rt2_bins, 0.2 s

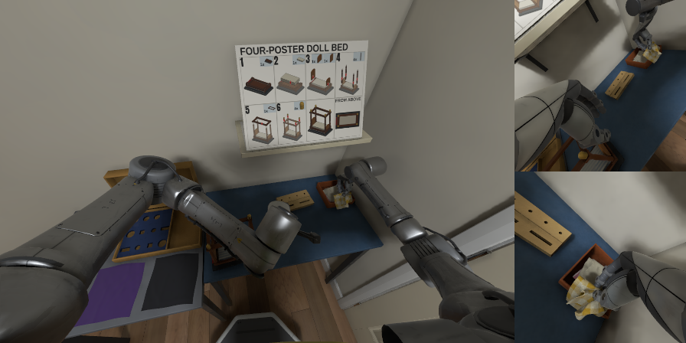R 645 -479 83, -26 -12 -96, 94 18 -28, 0, tips 18 47 132, 25 61 135, 6 58 133, -11 46 60. L 415 -104 233, 0 0 -100, -98 20 0, 32, tips 15 -27 134, 25 -75 135, 7 -75 135, -11 -43 72. Base. Head -4 45. Camera 137 -8 783, 70 -5 -71, -7 -100 0

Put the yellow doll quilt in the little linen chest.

0 136 129 126 127 129 129 255 128 128 128 128 128 128 128 128 128 128 128 128 128 128 128 128 128 128 176 128 128 128 128 128 128 128 128 128 128 128 128 128 128 128 128 128
